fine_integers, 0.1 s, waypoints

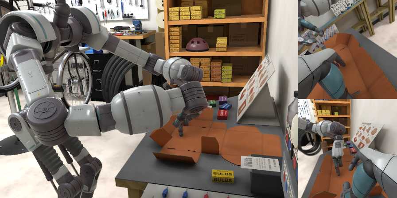R 703 -108 127, -47 28 -84, 37 93 10, 24, tips 24 27 133, 25 88 135, 9 54 93. L 656 73 19, 1 0 -100, -7 100 0, 79, tips 21 10 152, 22 -126 154, 9 -54 93. Base. Camera 993 -1142 591, -36 87 -32, 93 37 -6
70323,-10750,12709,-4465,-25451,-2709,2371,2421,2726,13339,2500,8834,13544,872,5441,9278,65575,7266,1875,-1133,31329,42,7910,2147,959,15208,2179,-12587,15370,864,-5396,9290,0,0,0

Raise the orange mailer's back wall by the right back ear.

72079,-10373,13199,-5571,-23223,-3365,2346,2433,2761,13339,2547,8832,13538,873,5443,9292,65237,7668,269,-829,31425,847,6421,2073,441,15294,2644,-10841,15760,866,-5398,9302,9,27,0
